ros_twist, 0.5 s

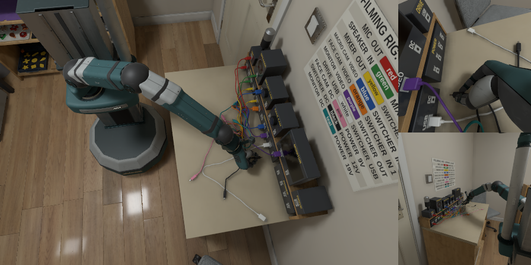R 481 671 50, -17 80 -57, 82 -20 -54, 0, tips 16 38 124, 16 57 125, 6 45 63. Base. Camera 703 352 996, -37 10 -92, 17 98 4

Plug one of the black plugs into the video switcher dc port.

twist: {linear: {x: -0.004, y: 0.023, z: -0.006}, angular: {x: 0.03, y: -0.02, z: 0.02}}
gripper: {position: 0.000}
thumb: {thumb_x: -0.004, thumb_y: -0.027, thumb_z: 0.013}
index: {index_x: -0.006, index_y: 0.025, index_z: 0.013}
middle: {middle_x: 0.000, middle_y: 0.002, middle_z: -0.002}
cmd_vel: {linear: {x: 0.000, y: 0.000}, angular: {z: 0.000}}
